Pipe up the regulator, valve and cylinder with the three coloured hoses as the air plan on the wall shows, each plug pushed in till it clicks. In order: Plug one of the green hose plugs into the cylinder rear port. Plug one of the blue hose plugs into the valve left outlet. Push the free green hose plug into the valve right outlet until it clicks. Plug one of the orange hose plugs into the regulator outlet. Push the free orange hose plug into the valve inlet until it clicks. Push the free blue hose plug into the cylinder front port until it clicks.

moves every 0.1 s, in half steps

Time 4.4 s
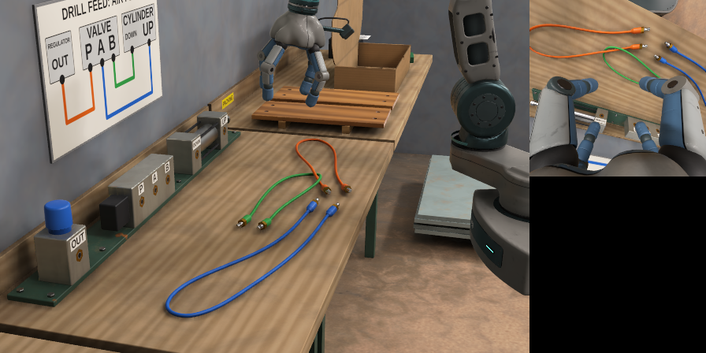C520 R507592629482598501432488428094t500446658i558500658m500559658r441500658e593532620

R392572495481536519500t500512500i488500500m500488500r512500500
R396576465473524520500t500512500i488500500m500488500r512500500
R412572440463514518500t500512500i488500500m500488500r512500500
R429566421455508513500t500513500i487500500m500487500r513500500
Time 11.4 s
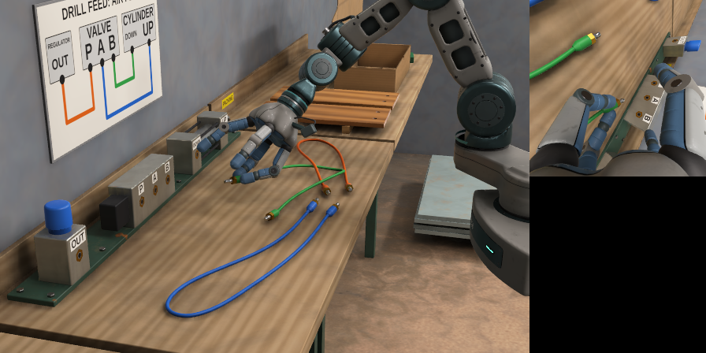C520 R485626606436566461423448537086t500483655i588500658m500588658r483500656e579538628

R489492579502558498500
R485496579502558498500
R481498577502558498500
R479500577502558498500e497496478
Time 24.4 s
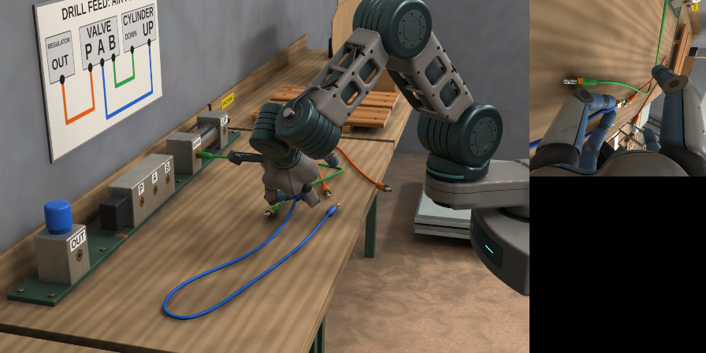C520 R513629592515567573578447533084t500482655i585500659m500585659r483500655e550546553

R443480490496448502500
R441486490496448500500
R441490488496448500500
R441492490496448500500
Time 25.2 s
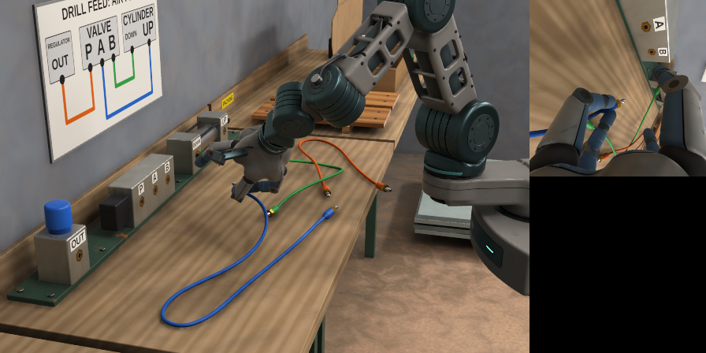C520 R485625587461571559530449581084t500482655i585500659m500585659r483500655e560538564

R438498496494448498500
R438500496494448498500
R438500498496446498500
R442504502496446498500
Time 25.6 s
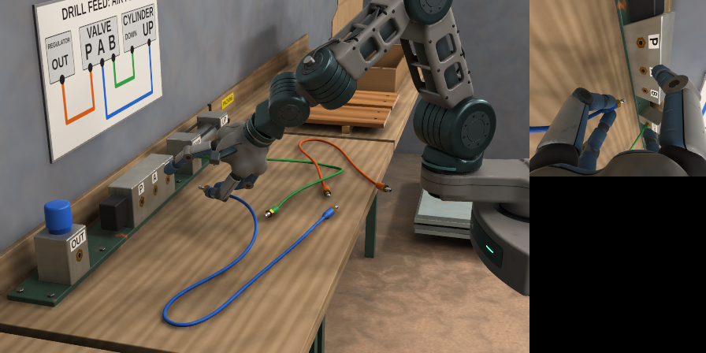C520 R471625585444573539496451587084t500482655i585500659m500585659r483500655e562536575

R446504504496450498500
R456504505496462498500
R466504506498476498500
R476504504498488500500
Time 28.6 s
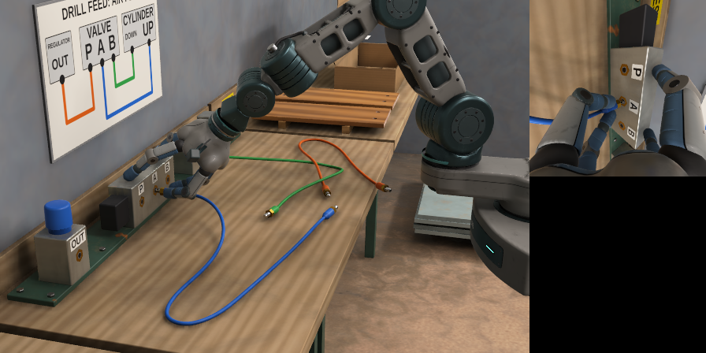C520 R452627589435573518469452582084t500482655i585500659m500585659r483500655e554540585

R500502500
hold
R498500500
hold
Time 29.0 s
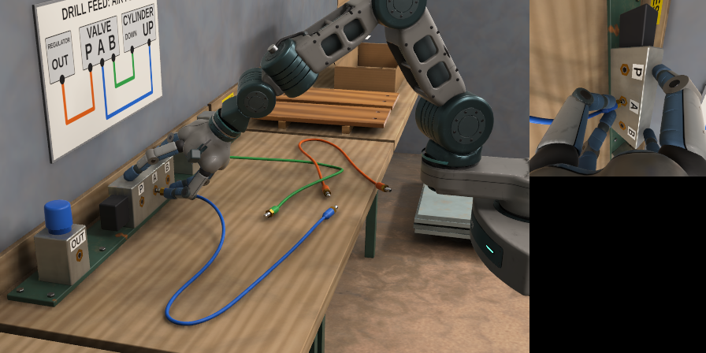C520 R452627589434573519469452582084t500482655i585500659m500585659r483500655e554540585

hold
hold
R488500505498500500500
R479500509
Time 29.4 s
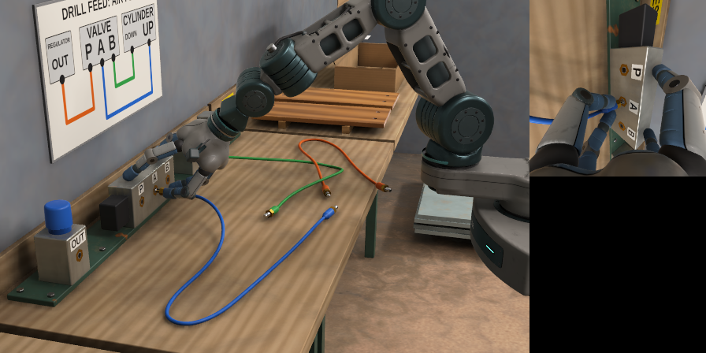C520 R451627589435574518469452582084t500482655i585500659m500585659r483500655e553540586

R475500510
R477502511
R473500514i521500491m500521491
R471500516
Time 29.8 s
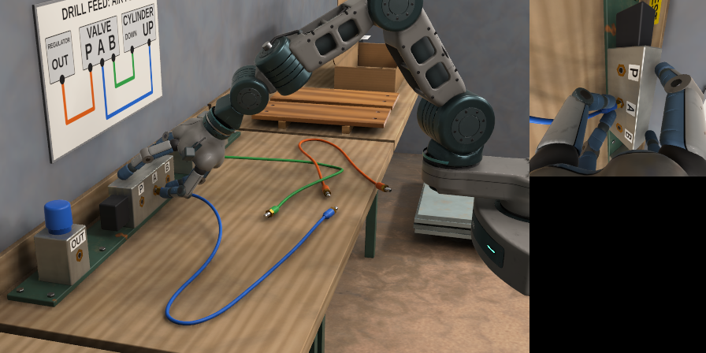C520 R449626590435574518468453582094t500483654i595500655m500596655r484500654e552541586

R469500516i521500490m500521490
R475504514i519500488m500519488
R475504514i516500489m500518487
Ri513500491m500514489
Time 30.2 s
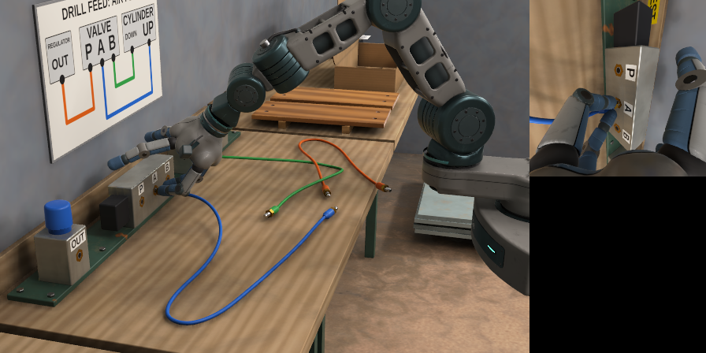C520 R449626590436575517467454582114t500484654i616500644m500617643r485500654e551541586

R479504511
R485504509
hold
hold
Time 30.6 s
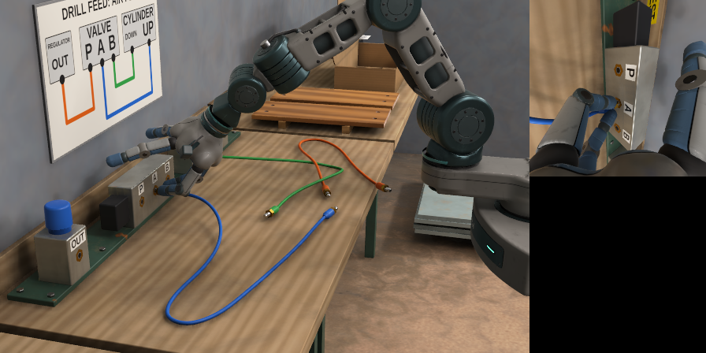C520 R449626590436575517468453582120t500484654i623500638m500623638r485500654e551541586

R494506506t500504499i473500517m500473517r519500489
R500506502t500493503i458500519m500458519r493500503
R502508500
R504510500i477500505m500476506r493500503
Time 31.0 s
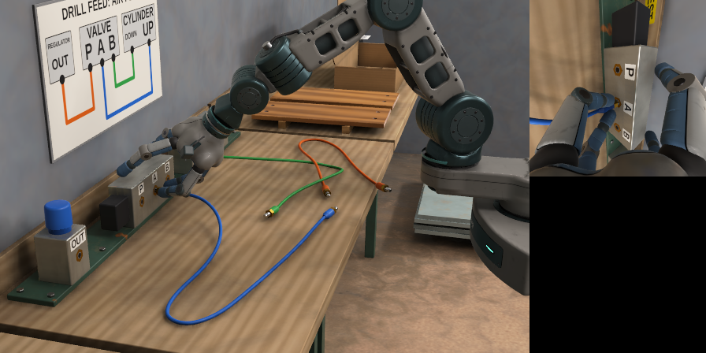C520 R449626590434573518469452582088t500478656i586500657m500585656r481500655e552541586

R508510499502500502500i485500501m500484502
R512506495t500499501i487500501m500486501
R514504493502500502500i487500500m500487500
R514506495502500502500i493500500m500487500
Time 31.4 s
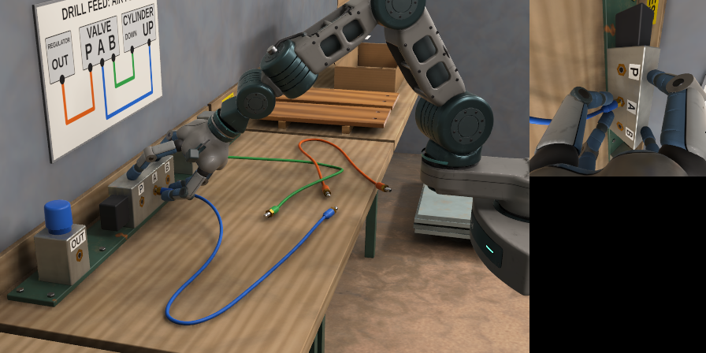C520 R451626589432571519471451582079t500476658i574500657m500574657r478500657e553540585

R516506495502500502500i499500500m500498500
R516508493t500510496i484500502m500484502r514500494
R516508493500502502500t500506497i491500501m500492501r507500497
R516508495m500492501
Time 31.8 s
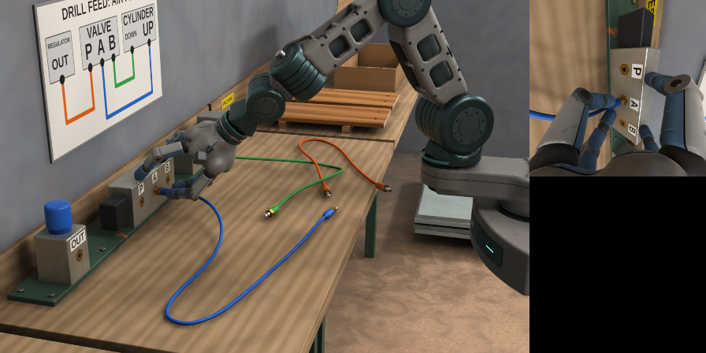C520 R454626588430569520473449582070t500481655i570500658m500570658r484500655e555539584

R516510497502500500500t500501500m500494501r501500500
R516510497502500500500t500499501
R518512495t500502500i493500501m500493501r502500500
R516510495500502500500m500492500r503500499
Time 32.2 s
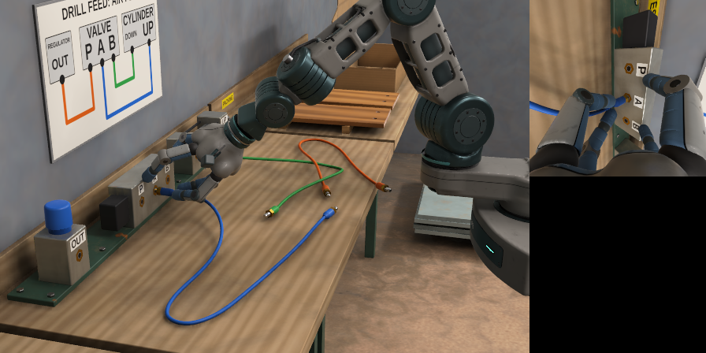C520 R457627588429567521474448581067t500483656i566500658m500569658r485500655e557538584

R514510495500502500500t500503499i495500500
R514506495500500502500t500503499i495500500m500493500r504500499
R516504495500500502500t500505499i494500500m500494500r506500499
R518504495502500502500t500506499i493500500m500493500r507500498
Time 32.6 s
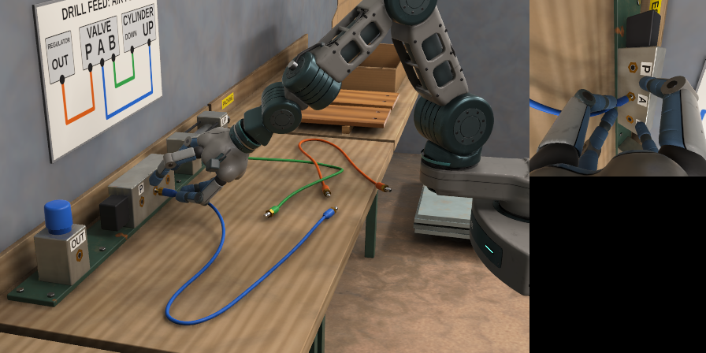C520 R459628587427565522476447581056t500484656i559500658m500559658r487500655e558538583

R512506495502500502500t500508498i492500499m500492499r509500496
R502504496t500510497i490500499m500490499r512500495
R494504502500502502500t500512496i490500499m500490499r515500494
R492502501502502504500t500514495i490500499m500490499r517500493
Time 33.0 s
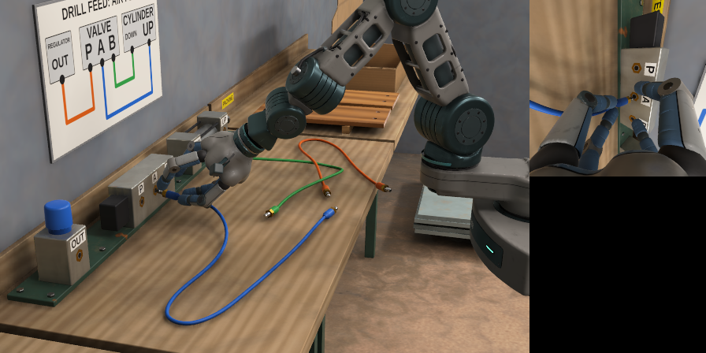C520 R460629586427565522477446581046t500485657i550500657m500550657r488500656e557538581

R492498503502500504500t500517493i490500498m500490498r519500491
R490500503t500519492i490500498m500490498r521500490
R489498507t500521491i491500497m500491498r524500488
Ri495500499m500495499r523500489
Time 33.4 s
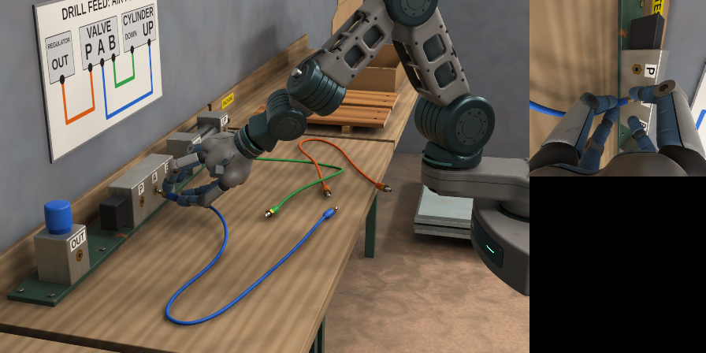C520 R460629586426564522477445580033t500486660i537500655m500537655r490500658e557538581

Rt500519492i502500500m500502500r520500491
Rt500518494i506500502m500506502r518500493
Rt500521492i503500501m500503501r521500491
Rt500531484i485500495m500485495r535500478
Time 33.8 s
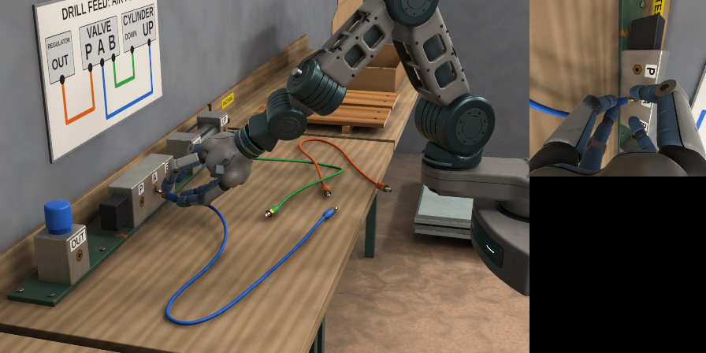C520 R460629586427564522477446580035t500486662i540500656m500540656r490500661e557538581

Ri481500494m500481494r536500477
R479492515t500532482i483500494m500483494r537500475
R473486520500502504500t500532481i490500497m500490497r537500474
R471486520t500533480i494500498m500493498r538500472
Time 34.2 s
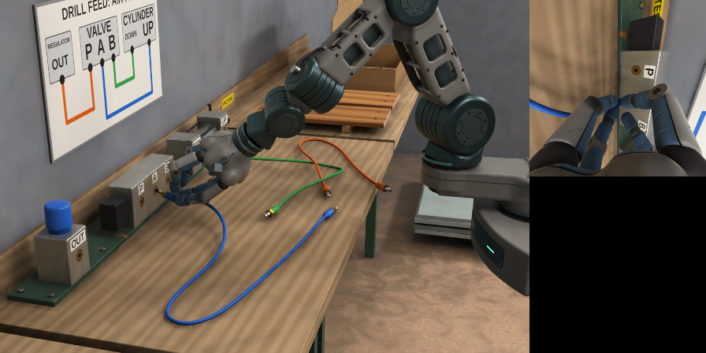C520 R459629586427565521476446581015t500486662i520500649m500520650r491500661e557538582

R470490522t500530483i501500501m500501501r534500477
R466494524t500526486i508500504m500509504r528500483
R464494528t500522489i514500505m500515505r522500487
R464490534t500518492i517500506m500517506r516500492
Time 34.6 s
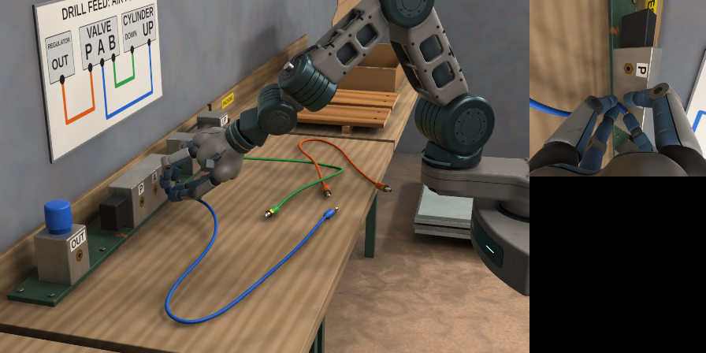C520 R455628589427564522477446581025t500486663i529500653m500530653r490500661e556539582

R481498515
R484494507m500508502r517500491
R479498509t500520490i501500500m500502500r519500490
R479498511t500521490i498500499m500498499r520500489
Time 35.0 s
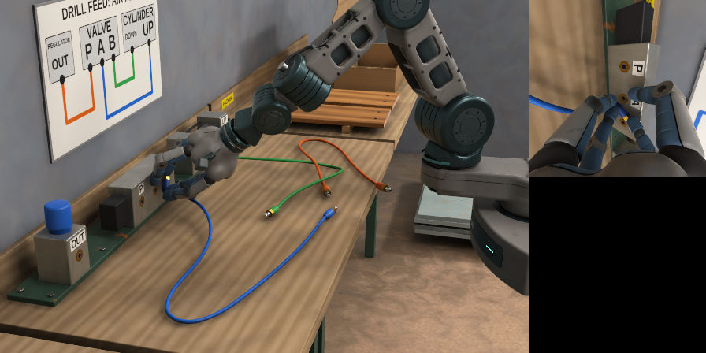C520 R453627589426564523478446581033t500485663i536500655m500537655r490500661e554540583

R475496512t500522489i498500499m500497499r521500488
R477496515t500523489i498500500m500497500r523500488
R477496515500498502500t500524488i498500500m500498500r524500487
R479496515i498500500m500497500r525500486
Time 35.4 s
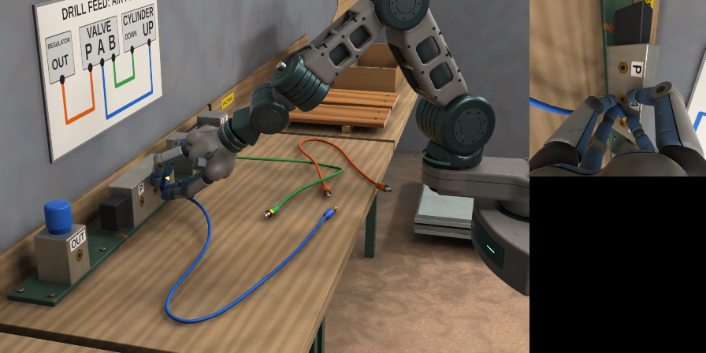C520 R453627589427564523478446581030t500485663i532500654m500534654r490500661e553540583

Rt500525487i497500499m500496499r526500485
R483498511t500526487i496500499m500495499r527500484
R487498509t500526486i496500499m500493499r528500483
R489498509t500527485i496500498m500492498r529500481
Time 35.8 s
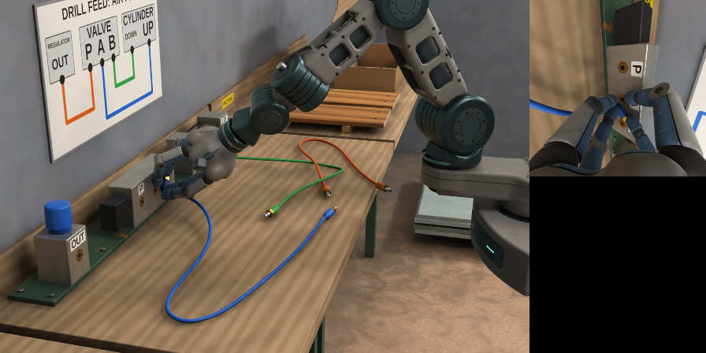C520 R453627590426564523479446581029t500486663i528500653m500534654r490500661e554540583

Rt500528485i496500499m500491498r531500481
Rt500528484i496500498m500489497r532500480
Rt500529483i496500498m500488496r533500478
Rt500530483m500487496r534500478
Rt500531482i497500499m500486495r535500477
Ri496500499m500485495r536500476
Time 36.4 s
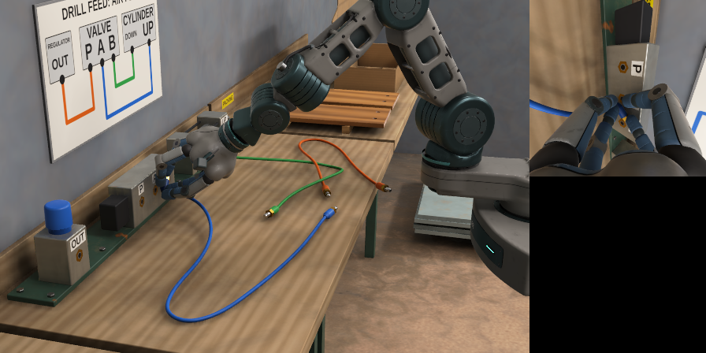C520 R453627590426564523478446581029t500486663i523500651m500534654r490500661e554540583

Rt500532481i496500499m500483494r537500474
Rt500533480i496500498m500482493r538500473
Rt500529483i498500500m500483495r533500477
R489496509t500513490i502500503m500487498r514500488
Rt500494495i507500507m500491502r492500495
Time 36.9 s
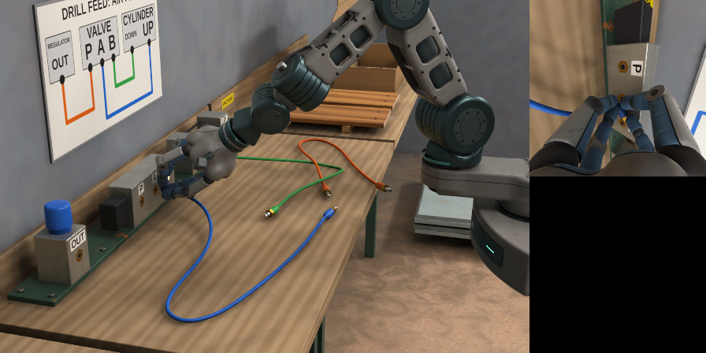C520 R453627590426564523478446581029t500486662i519500650m500534655r490500660e554540583

R491498507t500485497i508500507m500493502r484500497
Rt500488496i505500505m500492502r484500498
Rm500495501
Rt500499499m500499502r496500500
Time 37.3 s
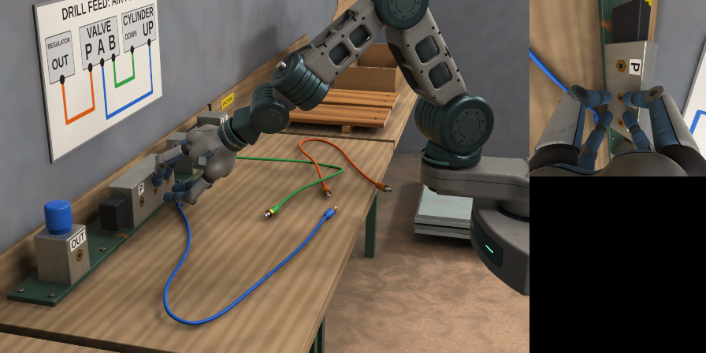C520 R452627590426563523478445581033t500472657i524500656m500524657r473500657e554540583

Ri503500502
Rt500502501m500502502r501500501
Ri504500501r501500500
R498502500i505500501m500504501r501500500
R502502500i505500502
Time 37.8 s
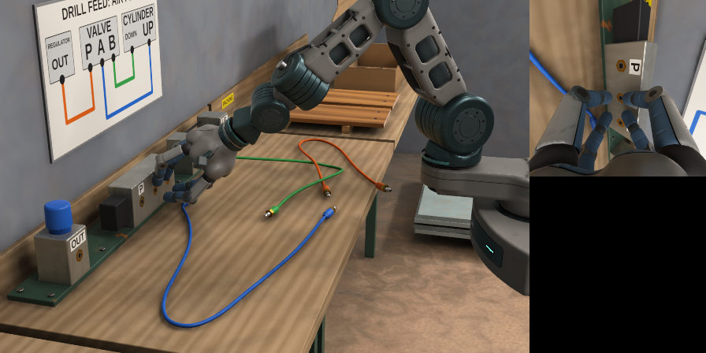C520 R452627590426563522478445581030t500474658i524500657m500523657r473500657e554540583

R506500498i505500502m500505501
R508500497i504500502m500504501
R514500493500500498500i502500501m500501500
R523500489i499500499
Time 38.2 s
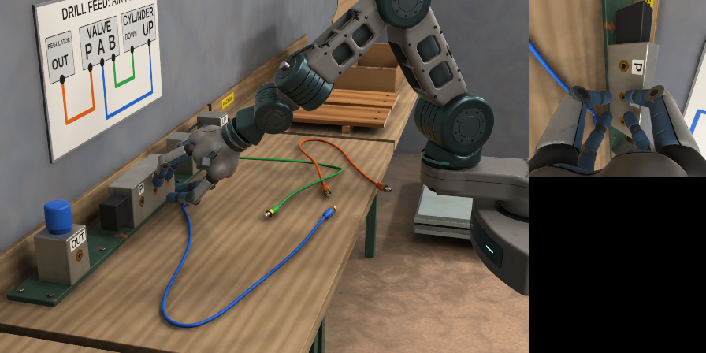C520 R454627590426563522478445581035t500474658i529500659m500527658r473500657e555539583

R529500486i498500499m500499499
R531500486i498500499
R521504489500500498500
R504504494
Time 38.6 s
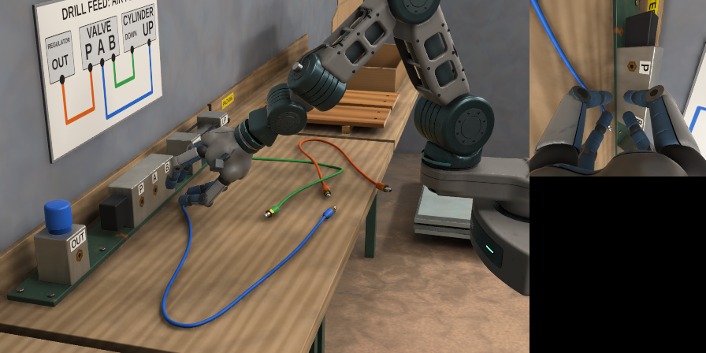C520 R460627587426564522477446581034t500474658i527500658m500526657r473500657e559537582

R494506498
R492504499
R494500502
R498498502500498498500
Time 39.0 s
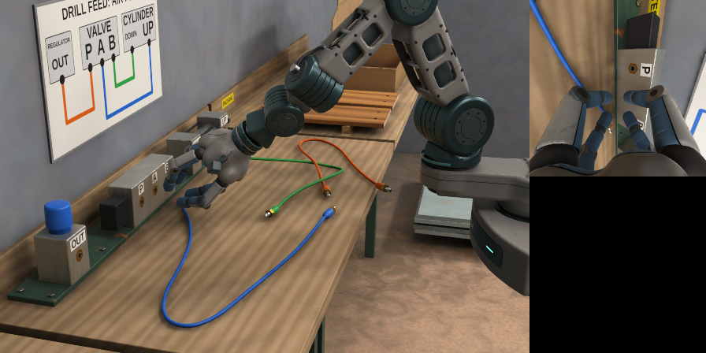C520 R459628587426564522477446581034t500474658i527500658m500526657r473500657e557538581

R500500502
R500500500500500500500
hold
hold
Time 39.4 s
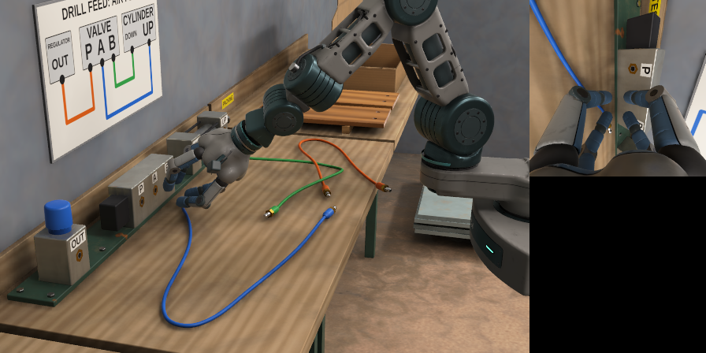C520 R459628587427564522476446581034t500474658i527500658m500526657r473500657e557538582

R504500500498508500500
R506498496498516498500
R511496487498530496500
R513496479498542496500
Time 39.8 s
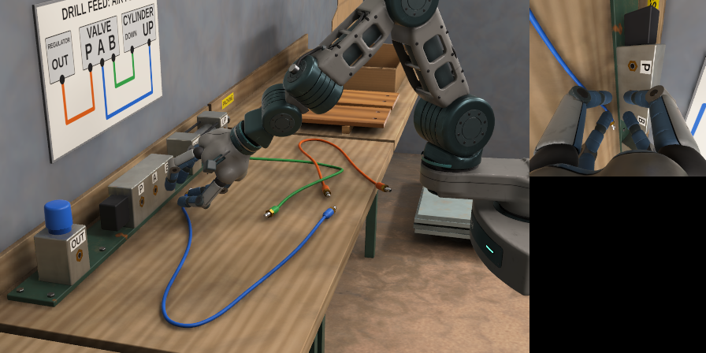C520 R460628586429566527482447583034t500474658i527500658m500526657r473500657e557538577

R512496473500550496500
R508496472500552496500
R504498470498552496500
R502500470496550498500
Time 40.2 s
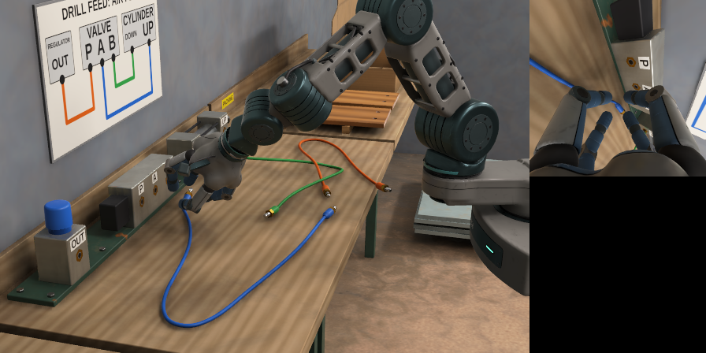C520 R462627582445568549511448585034t500474658i527500658m500526657r473500657e550544561

R498502470496550498500
R496506472498550498500
R495512478498544498500
R495514484498540498500
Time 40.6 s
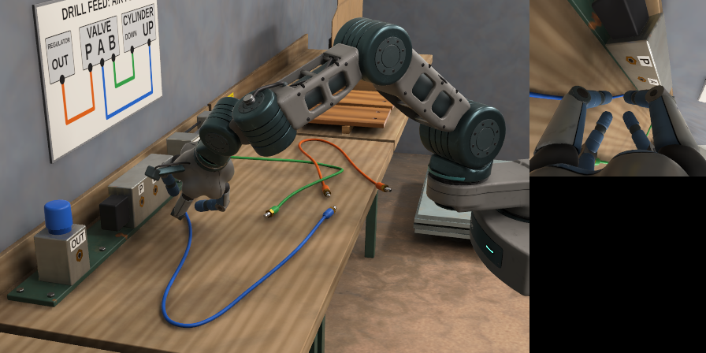C520 R463628575470571564542450576034t500474658i527500658m500526657r473500657e540557547

R495516490498534500500
R497524492498524502500
R502524498498516502500e480578469
R504516502e487542487
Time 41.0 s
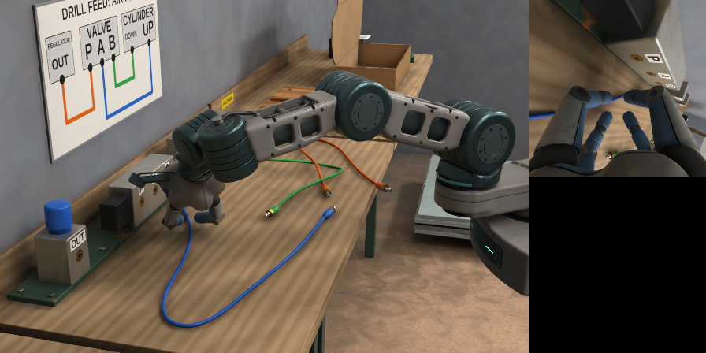C520 R463633574483573567557452567034t500474658i527500658m500526657r473500657e532577538

R502512500502502500500e494516502
R500508504e496508502
R500508500e496506496
R507506492500502500500e503500490
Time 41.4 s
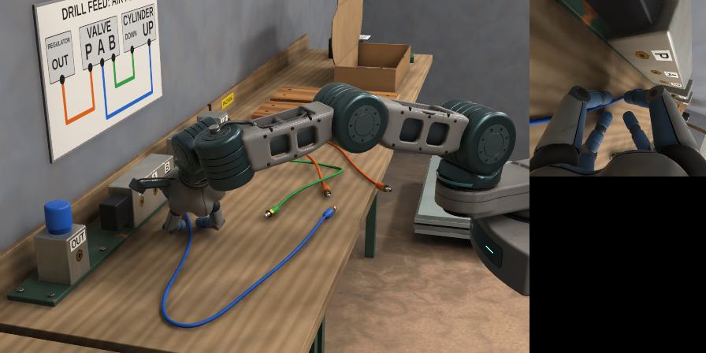C520 R463635574484572567557451566034t500474658i527500658m500526657r473500657e531580538

R516502495500504500500e507480490
R532500494500508500500e518452493
R547500493500512500500t500499500e525444492
R553500491500514500500
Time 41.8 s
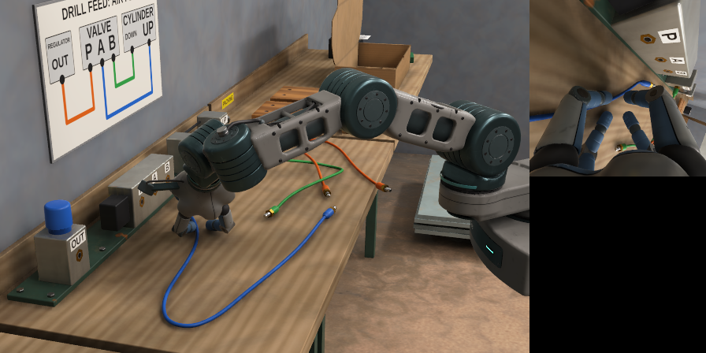C520 R469635573488572568561451562033t500474658i527500658m500526657r474500657e535572536

R553500491500512500500
R551500491500512498500
R547500493498512498500
R532500496498510500500
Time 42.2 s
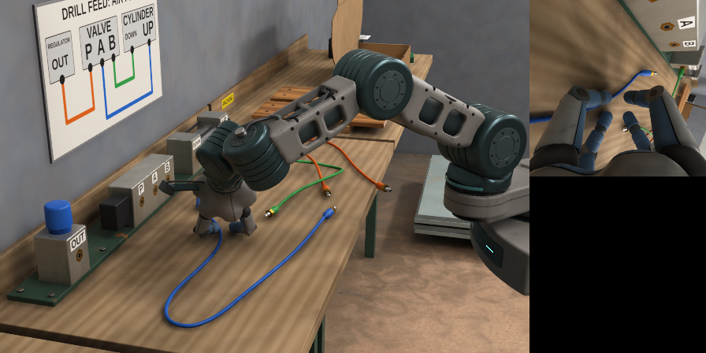C520 R479635571493572569566451557034t500474658i527500658m500526657r474500657e539565534

R520496499
R506484502
R501470516
R505454540500502498500
